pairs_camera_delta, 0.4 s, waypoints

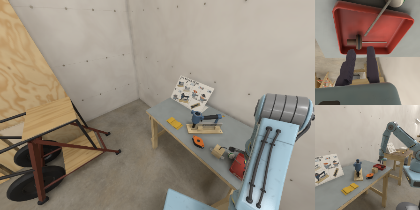R 543 358 644, 21 75 63, 42 -65 63, 23. Camera 1583, 0 -78 -63

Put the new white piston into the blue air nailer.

position x=+2 y=-17 z=+23 rotation rx=-3.9 ry=+25.6 rz=+26.0
